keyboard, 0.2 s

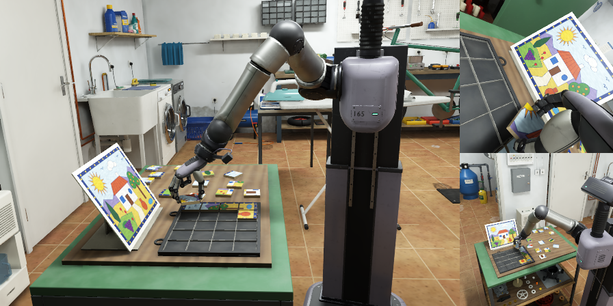R -126 399 987, -1 100 1, -97 -1 -25, 46, tips 13 10 105, 20 68 105, 5 68 105, -8 36 47. Base. Camera 1266, -1 27 96, 100 4 0

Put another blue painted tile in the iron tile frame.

> d14 f1 s50 e7 x15
